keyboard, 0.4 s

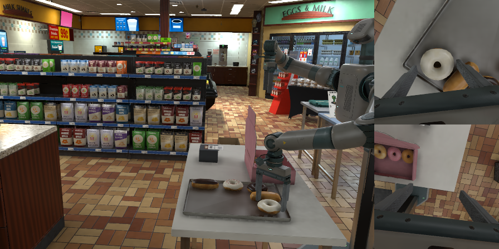R 495 215 1896, 0 100 0, 6 0 100, 128. L 351 592 1154, 0 100 0, -67 0 75, 107. Base. Camera 630, 0 23 97, 100 -2 0

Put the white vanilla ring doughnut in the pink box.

L> f3
